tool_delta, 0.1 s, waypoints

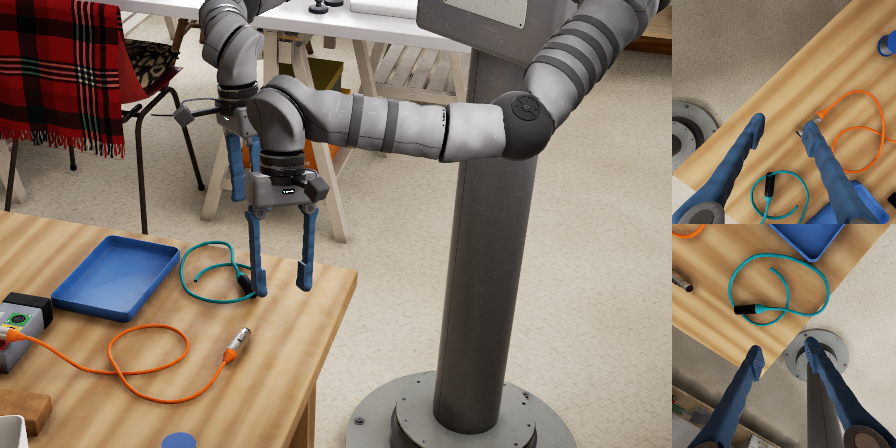R -110 822 1466, 11 99 -12, -50 16 85, 56. L -48 835 1242, 2 96 -27, -92 -9 -39, 52. Camera 1689, 2 51 86, 100 -4 0

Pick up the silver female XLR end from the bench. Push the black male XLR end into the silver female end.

R513484516505500564495 L497523512493502537496
